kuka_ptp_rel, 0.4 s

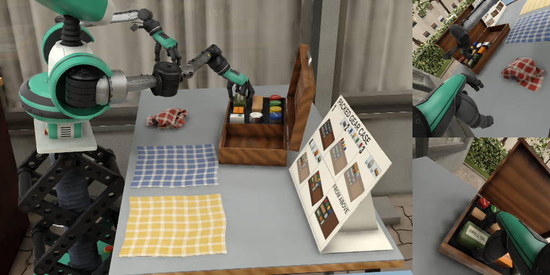R joints 88 -13 -81 37 36 -79 80, 669 67 903, 5 -1 -100, 89 -45 5, 43, tips 15 18 124, 24 75 125, 6 75 125, -10 43 56, -22 42 51. L joints 82 90 -67 115 111 -64 -29, 439 314 999, -1 0 -100, -63 77 0, 70, tips 15 -4 124, 24 -89 126, 7 -89 125, -10 -40 66, -22 -39 59. Torso joints 235. Base. Camera -50 -1663 1702, 28 84 -46, 94 -33 -3

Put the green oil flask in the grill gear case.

R: PTP_REL {A1 -0.68, A2 -0.19, A3 -0.21, A4 -0.39, A5 -0.42, A6 0.59, A7 0.30}
R: GRIP(27.8)
L: GRIP(70.1)
